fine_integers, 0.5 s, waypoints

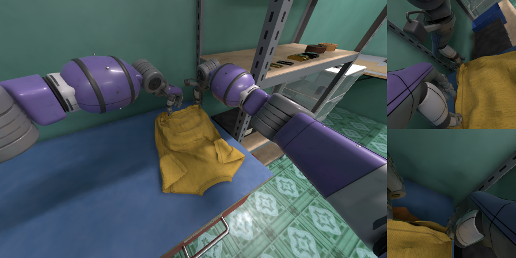R 767 -186 846, 0 0 -100, 100 -5 0, 0, tips 16 51 120, 23 56 126, 3 49 123, -12 48 122. L 698 -59 884, 23 6 -97, -70 71 -12, 32, tips 15 -23 124, 21 -70 126, 4 -70 125, -12 -70 122. Base. Head -14 41. Camera 200 -21 1192, 73 -19 -66, -25 -97 0
76668,-18627,84575,22751,21646,-6,0,1618,5057,11993,2251,5638,12616,303,4950,12315,-1236,4753,12194,69762,-5930,88377,-11178,26846,-465,3195,1480,-2325,12437,2129,-6991,12558,415,-7049,12532,-1228,-7035,12208,0,0,0,-2504,7198

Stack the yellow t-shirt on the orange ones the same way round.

75946,-17524,86471,22315,21661,-164,0,2090,7836,10186,1852,2841,11211,466,4320,11901,-1236,4748,12195,66948,-3393,89031,-10969,27399,-354,3225,1492,-2296,12440,2129,-7098,12559,418,-7080,12528,-1228,-7137,12108,4,-3,0,-2518,7196
